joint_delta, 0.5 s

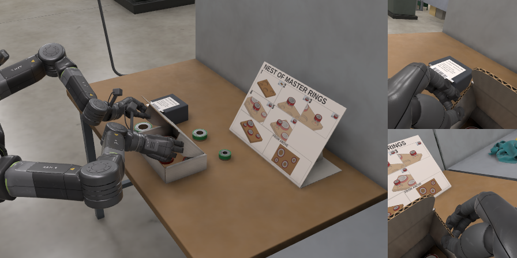R joints 111 48 -107 117 24 -83 159, 627 -215 130, 75 29 -59, 45 -88 14, 0, tips 17 40 124, 23 57 125, 6 51 125, -10 43 56, -22 41 51. L joints 113 12 -108 101 36 -97 171, 625 19 131, 76 -27 -59, -43 -89 -14, 0, tips 18 -38 124, 24 -54 126, 5 -49 123, -10 -43 56, -22 -42 50. Torso joints 171. Base. Camera 63 -1311 981, 42 73 -54, 87 -50 0

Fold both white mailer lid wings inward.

R558576510555562527410506t500496500i500503500m500504500r499500500l500500500 L496498498497502506495500t500468484i494524488m500509494r500500500l500500501 T501 B500500500
